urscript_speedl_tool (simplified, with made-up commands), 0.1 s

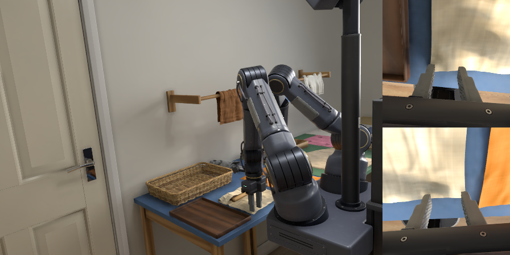R 340 603 1373, 0 100 0, 74 0 67, 44. L 208 604 1249, 0 100 0, 75 0 66, 34. Base. Camera 631, -2 20 98, 100 9 0

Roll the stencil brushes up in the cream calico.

right: speedl(in_tool([-0.002, -0.003, 0.006, 0.00, 0.00, 0.00]), a=5)
right: rq_move(159)
left: speedl(in_tool([-0.001, 0.002, 0.014, 0.00, 0.00, 0.00]), a=5)
left: rq_move(177)
set_base([0.000, 0.000, 0.00])
